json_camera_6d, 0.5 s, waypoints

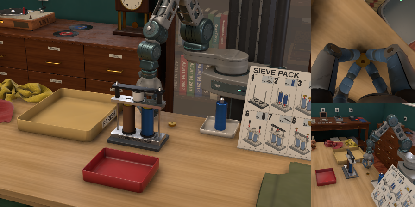R -28 38 1838, -1 92 39, 91 18 -38, 22, tips 0 -21 156, 21 0 156, 0 20 156, -20 0 156. Base. Camera 777, 1 -92 -39
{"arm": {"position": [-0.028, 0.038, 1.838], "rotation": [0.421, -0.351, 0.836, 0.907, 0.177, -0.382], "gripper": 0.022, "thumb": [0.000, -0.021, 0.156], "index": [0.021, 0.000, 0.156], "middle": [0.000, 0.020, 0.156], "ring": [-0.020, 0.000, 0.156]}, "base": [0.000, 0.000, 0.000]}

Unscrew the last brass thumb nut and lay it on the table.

{"arm": {"position": [-0.028, 0.042, 1.840], "rotation": [0.421, -0.351, 0.836, 0.907, 0.177, -0.382], "gripper": 0.007, "thumb": [0.000, -0.008, 0.150], "index": [-0.006, 0.000, 0.140], "middle": [-0.001, -0.005, 0.141], "ring": [0.006, 0.000, 0.141]}, "base": [0.000, 0.000, 0.000]}
